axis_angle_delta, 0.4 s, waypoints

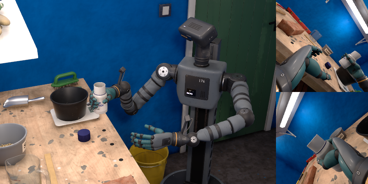R 548 -319 1075, 91 41 2, 40 -91 13, 18, tips 17 27 121, 21 66 122, 5 54 123, -12 59 121, -27 71 109. L 552 -125 975, -19 -98 2, -98 19 -10, 88, tips 15 5 124, 21 -99 125, 4 -99 126, -13 -98 122, -27 -96 106. Camera 1789 399 1868, -81 -35 -47, -39 92 0

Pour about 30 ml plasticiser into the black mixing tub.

right position: 1.8 4.0 -5.5; rotation: 0.54 -0.26 0.80 1.1; gripper: 0.3; thumb: 0.3 4.3 -2.0; index: -0.1 -1.9 -0.6; middle: 0.0 -1.2 -0.6; ring: 0.0 -0.3 -0.1; little: 0.0 -0.3 0.0
left position: 0.0 0.0 0.0; gripper: 8.8; thumb: 0.0 0.0 0.0; index: 0.0 0.0 0.0; middle: 0.0 0.1 0.0; ring: 0.0 0.0 0.0; little: 0.0 -0.3 -0.1
